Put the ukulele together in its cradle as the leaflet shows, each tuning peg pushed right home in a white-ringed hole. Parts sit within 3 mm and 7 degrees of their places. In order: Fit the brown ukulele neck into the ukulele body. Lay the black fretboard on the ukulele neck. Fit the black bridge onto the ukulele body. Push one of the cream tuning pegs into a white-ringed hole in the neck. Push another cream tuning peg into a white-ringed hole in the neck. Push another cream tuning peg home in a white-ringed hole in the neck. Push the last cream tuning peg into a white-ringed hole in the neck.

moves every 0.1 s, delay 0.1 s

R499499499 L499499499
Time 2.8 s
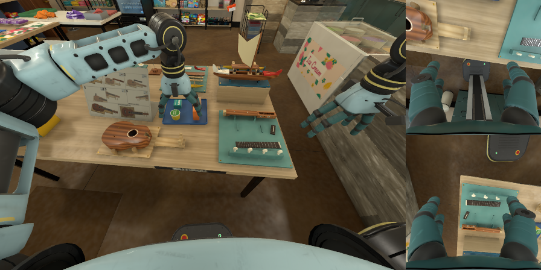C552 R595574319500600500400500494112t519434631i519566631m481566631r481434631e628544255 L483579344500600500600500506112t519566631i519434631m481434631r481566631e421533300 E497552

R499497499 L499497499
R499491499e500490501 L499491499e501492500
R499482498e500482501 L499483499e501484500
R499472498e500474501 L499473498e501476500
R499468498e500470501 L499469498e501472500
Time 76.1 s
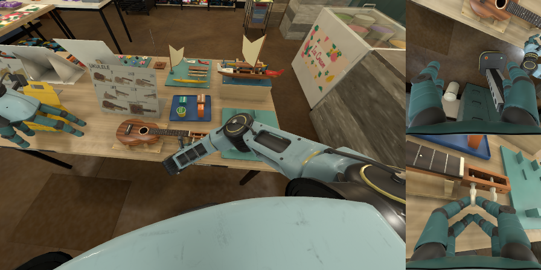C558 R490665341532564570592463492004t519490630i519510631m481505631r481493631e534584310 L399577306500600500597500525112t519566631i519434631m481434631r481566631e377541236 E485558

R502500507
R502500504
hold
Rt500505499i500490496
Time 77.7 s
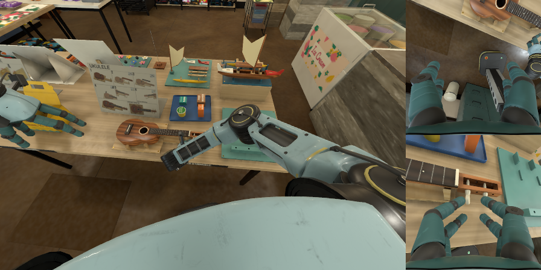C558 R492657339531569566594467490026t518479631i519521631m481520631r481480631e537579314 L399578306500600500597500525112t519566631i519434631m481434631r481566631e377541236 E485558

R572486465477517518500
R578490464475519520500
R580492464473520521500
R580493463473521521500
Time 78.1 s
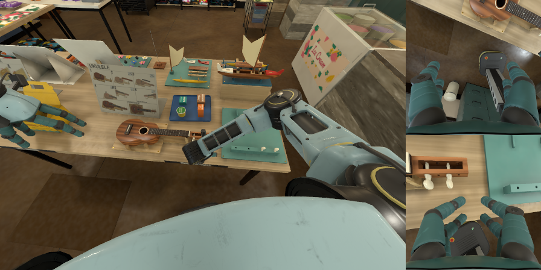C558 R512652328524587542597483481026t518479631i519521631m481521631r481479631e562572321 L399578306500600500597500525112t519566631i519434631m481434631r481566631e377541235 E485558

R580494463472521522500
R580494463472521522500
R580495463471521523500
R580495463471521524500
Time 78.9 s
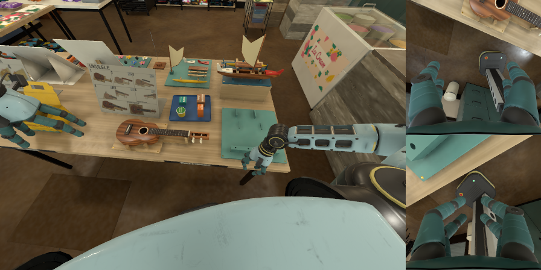C558 R561650304482596480582504443026t518479631i519521631m481521631r481479631e622554283 L399577306500600500597500525112t519566631i519434631m481434631r481566631e376541236 E485558

R579496465475520523500
R578496465476519522500e506491467
R572497468479517519500e503498483
R563497471482514516500e502502494
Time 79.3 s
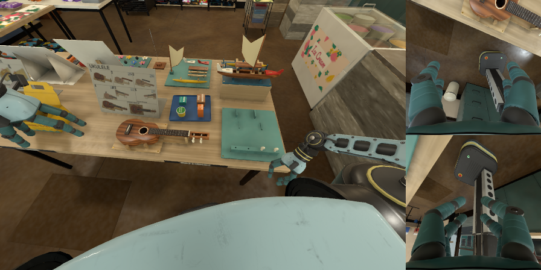C558 R585648292454581462567504426026t518479631i519521631m481521631r481479631e627547265 L399577307500600500597500525112t519566631i519434631m481434631r481566631e376540236 E485558

R549497477486511512500e500503503
R536498483490508509500e499504507
R521499490e499503506
R511499494497502502500e500502504
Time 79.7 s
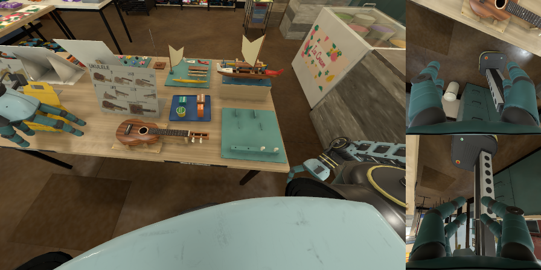C558 R600647285438566458557501418026t518479631i519521631m481521631r481479631e626548264 L399577307500600500597500525112t519566631i519434631m481434631r481566631e376541236 E485558

Re500501501
hold
R500500499
hold
B503500500
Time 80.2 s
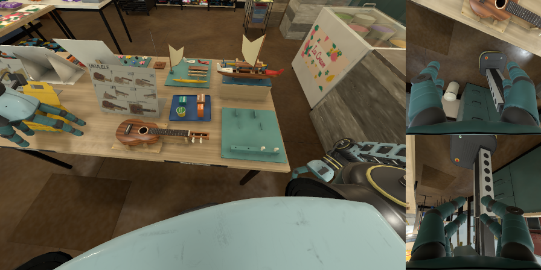C558 R601647285438566457557500418026t518479631i519521631m481521631r481479631e627548265 L399577307500600500597500525112t519566631i519434631m481434631r481566631e376540236 E485558

B511501500
B522503500
B534504500
B544505500
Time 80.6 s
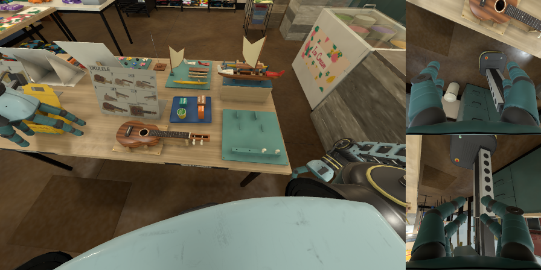C558 R601647285438566458557501418026t518479631i519521631m481521631r481479631e626548265 L399576307500600500597500525112t519566631i519434631m481434631r481566631e376541236 E485558

B552506501
B557507501
B558507500
B557507500
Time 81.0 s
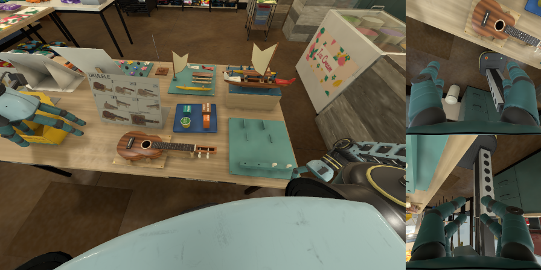C558 R601647285438566457557500418026t518479631i519521631m481521631r481479631e628548262 L399577307500600500597500525112t519566631i519434631m481434631r481566631e377540233 E485558

B553507500
B547506501
B538504500
B528503500
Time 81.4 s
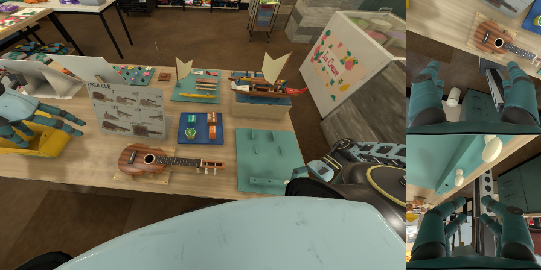C558 R602647284438566457557500418026t518479631i519521631m481521631r481479631e628548261 L399577306500600499597500525112t519566631i519434631m481434631r481566631e377540233 E485558

B515502500
hold
hold
hold
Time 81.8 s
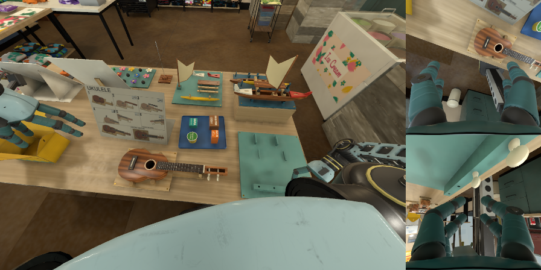C558 R602647284438566457557500418026t518479631i519521631m481521631r481479631e627548264 L399577306500600500597500525112t519566631i519434631m481434631r481566631e376540235 E485558

hold
hold
hold
hold
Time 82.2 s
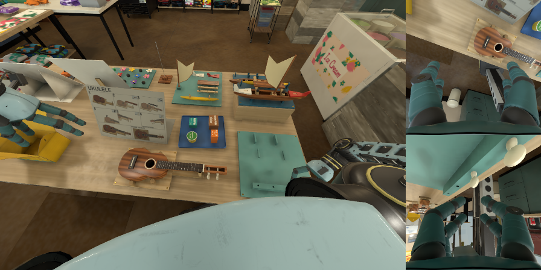C558 R601647285438566457557500418026t518479631i519521631m481521631r481479631e626548265 L399577307500600500597500525112t519566631i519434631m481434631r481566631e376540236 E485558

hold
hold
hold
hold
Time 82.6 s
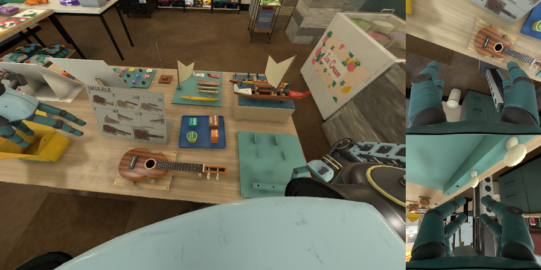C558 R601647285438566457557500418026t518479631i519521631m481521631r481479631e626548265 L399577307500600500597500525112t519566631i519434631m481434631r481566631e376540236 E485558

hold
hold
hold
hold
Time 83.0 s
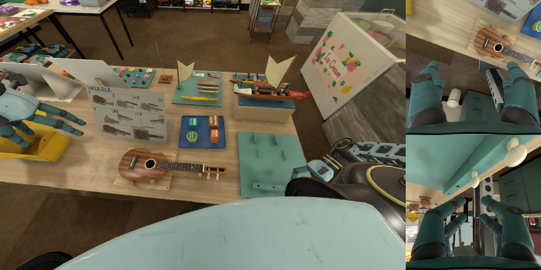C558 R601647285438566457557500418026t518479631i519521631m481521631r481479631e627548264 L399577307500600500597500525112t519566631i519434631m481434631r481566631e376540236 E485558

hold
hold
R499499499
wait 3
R499506498
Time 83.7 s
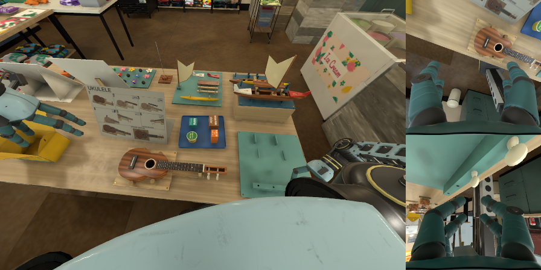C558 R601647285438566457557500418026t518479631i519521631m481521631r481479631e627548264 L399577307500600500597500525112t519566631i519434631m481434631r481566631e376540236 E485558

R499512497
R499518497
R499520497
R499519498
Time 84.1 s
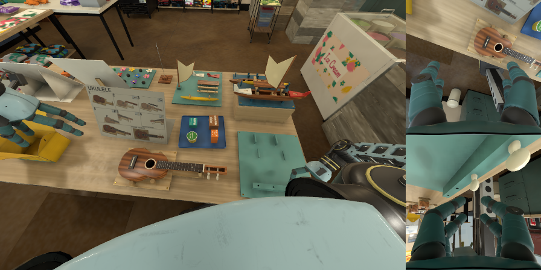C558 R601650284438565457557500418026t518479631i519521631m481521631r481479631e626549267 L399577307500600500597500525112t519566631i519434631m481434631r481566631e376540236 E485558

R499516498t500505500i500495500m500495500r500505500
R500511498
R500507499i500495500m500495500r500505500
Rt500505500i500495500m500495500r500505500
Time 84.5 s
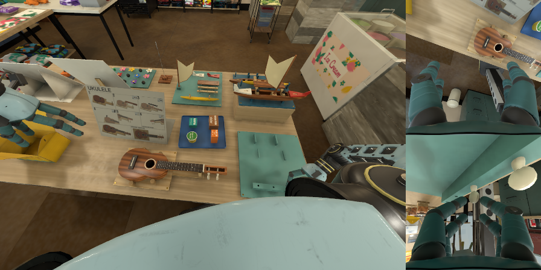C558 R601655284438565457556500417020t518483631i519518631m481518631r481482631e625552272 L399577307500600500597500525112t519566631i519434631m481434631r481566631e376540236 E485558

Rt500505500i500495500m500495500r500505500
Ri500495500m500495500r500505500
Rt500505500i500495500m500495500r500505500
Rt500505500i500495500m500495500r500505500
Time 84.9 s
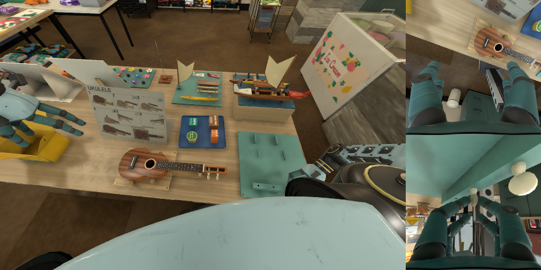C558 R601656284438566457557500418009t518488631i519513631m481513631r481487631e625552273 L399577307500600500597500525112t519566631i519434631m481434631r481566631e376540236 E485558

Rt500503500i500497500m500495500r500505500
Rt500499500i500500499m500495500r500505500
R500499499t500502499i500496498m500498499r500502499
R500492499t500506497i500491496m500495497r500506497
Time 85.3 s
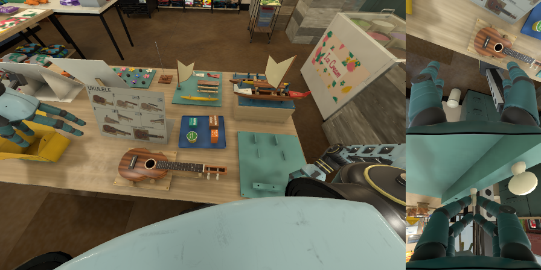C558 R601656284438566457557500418006t518490632i519512632m481507631r481492631e625552273 L399577307500600500597500525112t519566631i519434631m481434631r481566631e376540236 E485558

R500482499t500509496i500488495m500492495r500509495
R499472499t500508497i500489496r500508496e504484479 Le500500499
R495466501499502498500
R480467509493508493500m500493497
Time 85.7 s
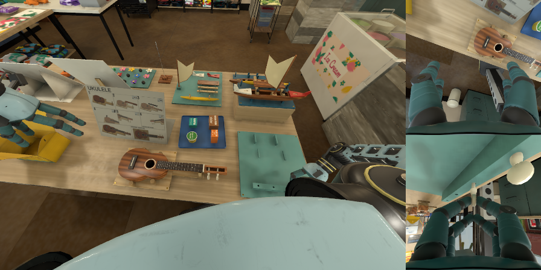C558 R601652284438566457557500418004t518491631i519510631m481506630r481494630e626550269 L399577307500600500597500525112t519566631i519434631m481434631r481566631e376540236 E485558

R463473519487516486500
R445485530481524478500
R434496536476530472500
R428503539473534469500
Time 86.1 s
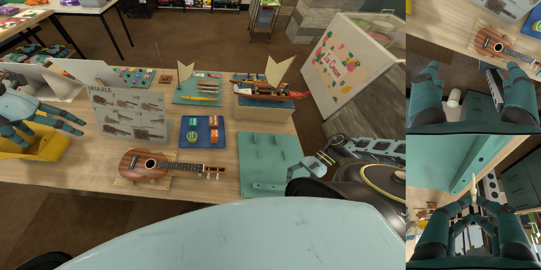C558 R592643289441569458544484412004t518491631i519510631m481506630r481494630e626545265 L399577307500600500597500525112t519566631i519434631m481434631r481566631e376541236 E485558

R427507539472537467500
R428508538472538466500
R430508537472539465500
R431508536472539465500
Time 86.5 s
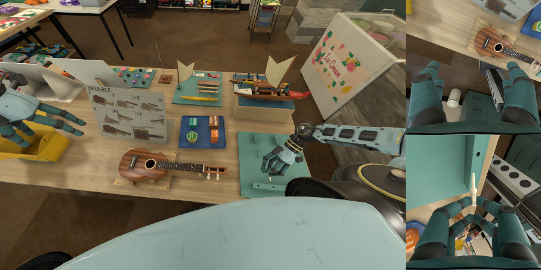C558 R570645301451575456499449414004t518491631i519510631m481506630r481494630e624551276 L399577307500600500597500525112t519566631i519434631m481434631r481566631e376540236 E485558

R432508536472539465500
R431509537472538465500e451529565
R430511538472538465500
R430513538473536466500
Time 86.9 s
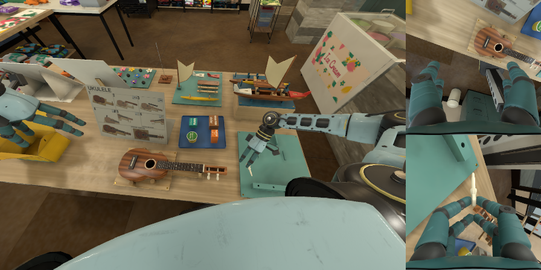C558 R549648313461577450446437444004t518491631i519510631m481506630r481494630e614562295 L399577306500600500597500525112t519566631i519434631m481434631r481566631e376540236 E485558

R432516537475534468500
R440519532479529473500
R450523526483524478500
R464526518488518484500
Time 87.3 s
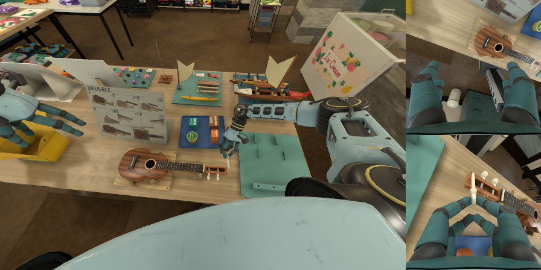C558 R528653324468574440413452487004t518491631i519510631m481506630r481494630e592570313 L399577306500600500597500525112t519566631i519434631m481434631r481566631e377540235 E485558

R475528512492512490500
R487525506496507494500
R495519503
hold
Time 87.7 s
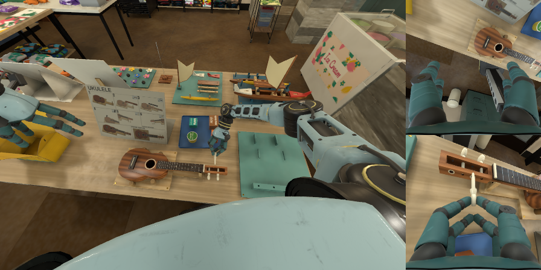C558 R518661330469570436407465507004t518491631i519510631m481506630r481494630e575577317 L399577306500600500597500525112t519566631i519434631m481434631r481566631e377540235 E485558

hold
hold
hold
R501500499
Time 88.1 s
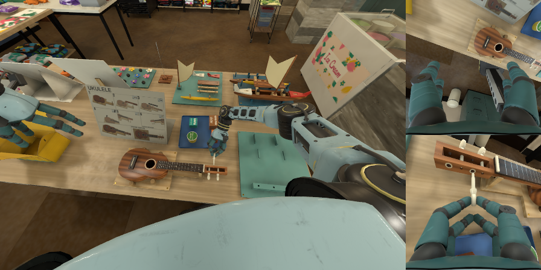C558 R517664330469571437406466508004t518491631i519510631m481506630r481494630e573579316 L399577306500600500597500525112t519566631i519434631m481434631r481566631e377540235 E485558

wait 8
R502501497500501500500
R502502494500502500500
R502502491
R501501490
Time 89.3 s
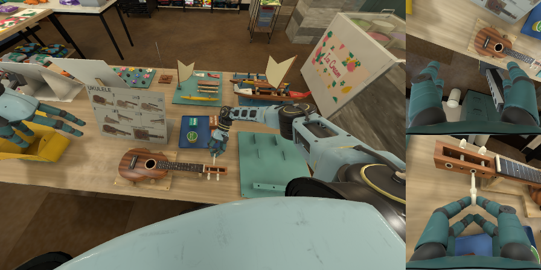C558 R518664329468571437406466509004t518491631i519510631m481506630r481494630e573579316 L399577306500600500597500525112t519566631i519434631m481434631r481566631e377540235 E485558

R500500490
R500499489
R499499486
R500499485
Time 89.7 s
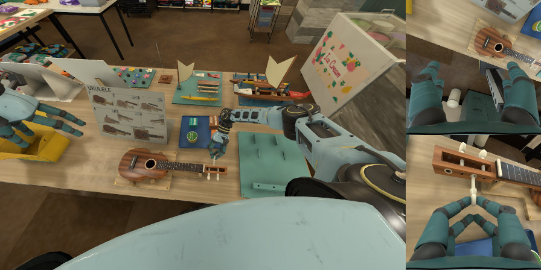C558 R517665326468571437406466510004t518491631i519510631m481506630r481494630e577579316 L399577306500600500597500525112t519566631i519434631m481434631r481566631e377540235 E485558

R499499485
R500499485
R500500488
R500500490
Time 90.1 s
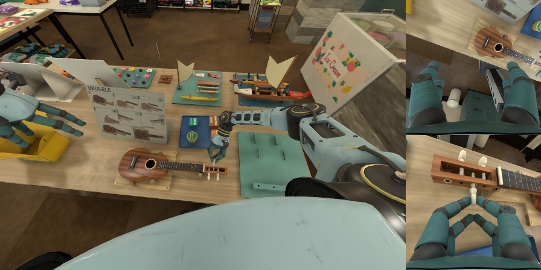C558 R517665322468571437406466510004t518491631i519510631m481506630r481494630e579578315 L399577306500600500597500525112t519566631i519434631m481434631r481566631e377540235 E485558

hold
hold
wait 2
R501499498t500503499i500494498m500496499r500504499
Rt500499500i500499500m500500501r500499500
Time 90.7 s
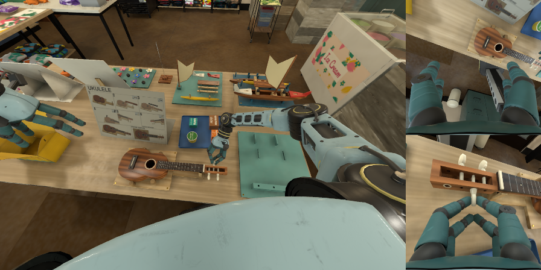C558 R517665320468571437406466510004t518491631i519510631m481506630r481494630e580578315 L399577306500600500597500525112t519566631i519434631m481434631r481566631e377540235 E485558

Rt500498500i500502500m500502500r500498500
R501498498t500496500i500504500m500504500r500496500
R504491500t500490500i500511500m500511500r500489500
R510482502501499501500t500490499i500511499m500512500r500488500
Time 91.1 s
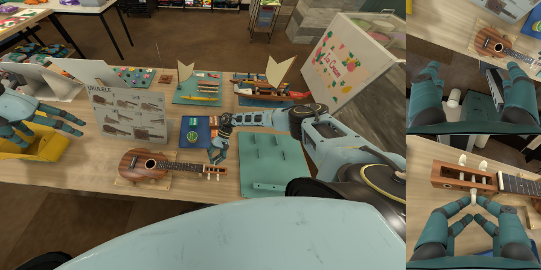C558 R517664320468571437406466510010t518488631i519513631m481509630r481491630e580578315 L399577306500600500597500525112t519566631i519434631m481434631r481566631e377540235 E485558

R523471502503496504500t500493500i500507500
R538464498507491508500m500506500r500494500
R556467488512484515500
R569473478518476522500
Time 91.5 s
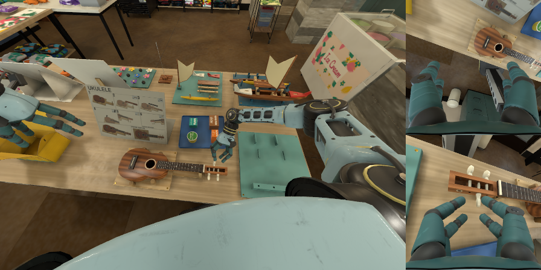C558 R524656320468572439408462503027t518479631i519522631m481520631r481480631e588573314 L399577306500600500597500525112t519566631i519434631m481434631r481566631e377540235 E485558

R578482470523470528500
R582486466526465531500
R583489464528463533500
R583490463529461534500
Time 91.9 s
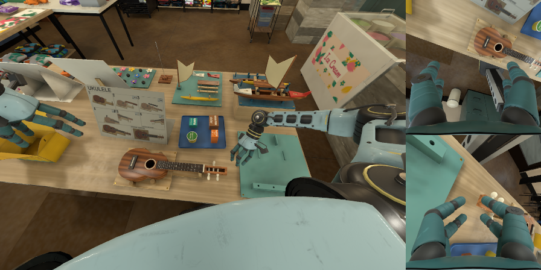C558 R548650312463577447427441465027t518479631i519522631m481521631r481479631e609564300 L399577306500600500597500525112t519566631i519434631m481434631r481566631e376540235 E485558

R582491464530461535500
R582492464530460535500
R581492465530460535500
R582492465530460535500e513475455
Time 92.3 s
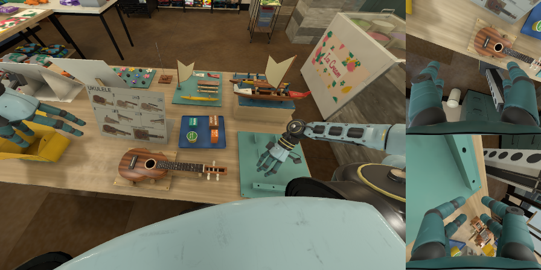C558 R573647301454577456475441423027t518479631i519522631m481521631r481479631e623553279 L399577306500600500597500525112t519566631i519434631m481434631r481566631e376540236 E485558

R582492464530461534500e508483463
R581493465529463533500e505491472
R577496466527467530500
R570501469523471527500
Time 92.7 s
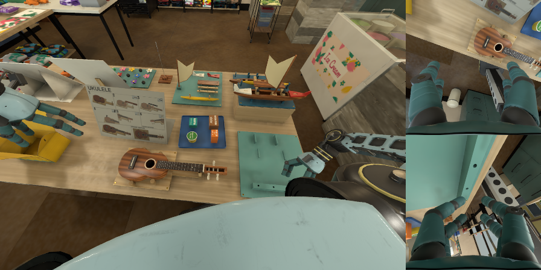C558 R602645289443571459533474409027t518479631i519522631m481521631r481479631e626546265 L399577307500600500597500525112t519566631i519434631m481434631r481566631e376540236 E485558

R557508475518477521500
R543514481513482515500
R527516489508488508500
R514514494
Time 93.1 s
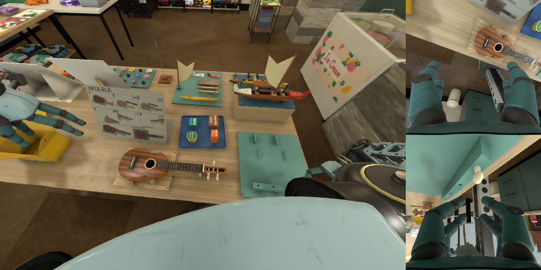C558 R616647283437566458553497415027t518479631i519522631m481521631r481479631e626548267 L399577307500600500597500525112t519566631i519434631m481434631r481566631e376540236 E485558

R505509497502497501500
hold
hold
hold
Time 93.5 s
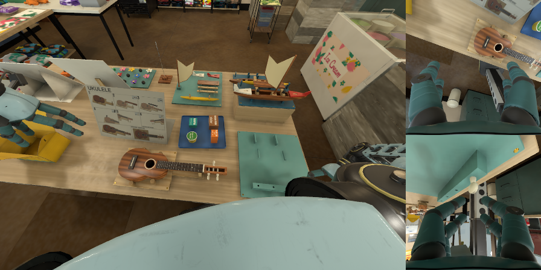C558 R619650282438565457557500418027t518479631i519522631m481521631r481479631e625551271 L399577307500600500597500525112t519566631i519434631m481434631r481566631e376540236 E485558

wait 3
R499500499
R498500499
hold
hold
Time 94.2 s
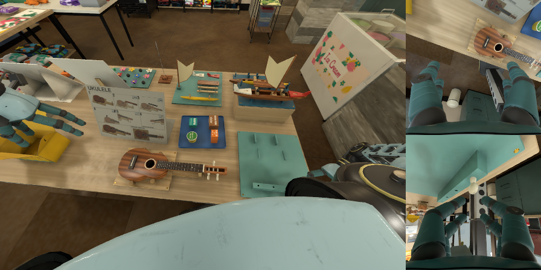C558 R618650282438566457557500418027t518479631i519522631m481521631r481479631e625551272 L399577307500600500597500525112t519566631i519434631m481434631r481566631e376540236 E485558

hold
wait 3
R500505500
R500511500
R500514500
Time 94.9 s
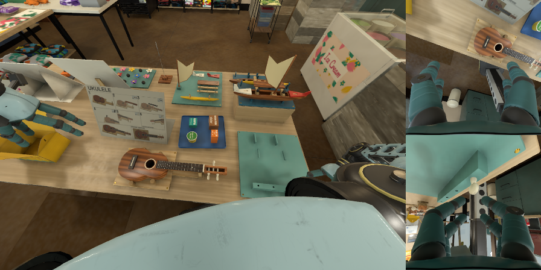C558 R618651282438566457557500418027t518479631i519522631m481521631r481479631e625551272 L399577307500600500597500525112t519566631i519434631m481434631r481566631e376540236 E485558

R500514499t500505500i500494500m500496501r500504501
R500511499
R500507499t500505500i500494500m500496500r500504500
Rt500505500i500494500m500494500r500506500
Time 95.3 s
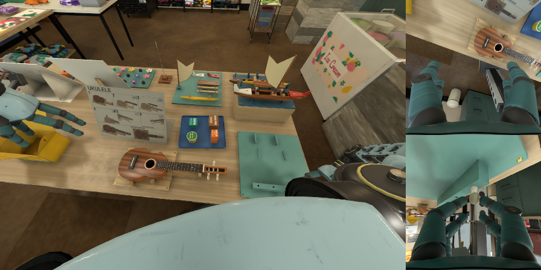C558 R618655282438565457557500418018t518483631i519517631m481518632r481482631e624555276 L399577307500600500597500525112t519566631i519434631m481434631r481566631e376540236 E485558

Rt500505500i500494500m500494500r500506500
Rt500505500i500494500
R499500499t500505500i500494500m500494500r500505500
Rt500505500i500494500m500494500r500506500
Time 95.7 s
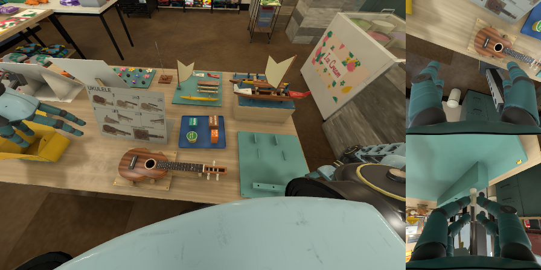C558 R618656282438566457557500418007t518488631i519511632m481512631r481488631e624555277 L399577307500600500597500525112t519566631i519434631m481434631r481566631e376540236 E485558

Rt500500499i500499500m500494500r500506500
Ri500499499m500494500r500506500
R500498499t500504498i500493497m500497498r500503498
R500491499t500508498i500488495m500493496r500507496
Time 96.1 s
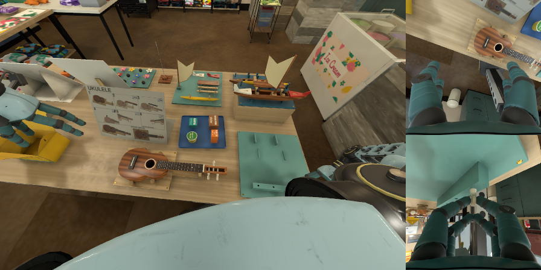C558 R618656282438566457557500418007t518488631i519511632m481507632r481493632e624555277 L399577307500600500597500525112t519566631i519434631m481434631r481566631e376540236 E485558

R500481499t500510498i500487495m500491495r500509495
R498471500500501500500r500508496e507480479 Le501500500
R494465501498502498500t500508497
R478467510493508493500
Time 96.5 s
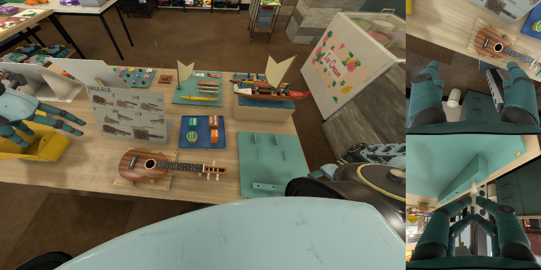C558 R618650282438566458556500417003t518491632i519510632m481506631r481494630e625552273 L399577307500600500597500525112t519566631i519434631m481434631r481566631e376540236 E485558

R460474520487516486500
R441486531481524478500
R431496536477530473500
R424503539474534469500
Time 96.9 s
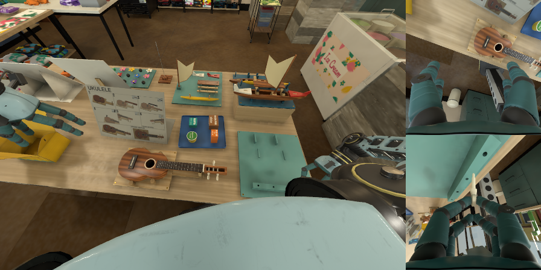C558 R606643289442570458540480411003t518491631i519510632m481506631r481494630e626544267 L399577307500600500597500525112t519566631i519434631m481434631r481566631e376540236 E485558

R423507540473536467500
R423509539472538466500
R424509539471539465500
R424509539471539465500
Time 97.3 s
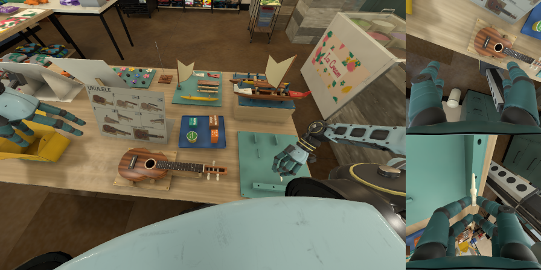C558 R580646303454577455486444419003t518491631i519510632m481506631r481494630e624550276 L399577307500600500597500525112t519566631i519434631m481434631r481566631e376540236 E485558

R424509540471539464500e471538557
R423510540471539464500
R424511541472538464500
R425513539473536466500
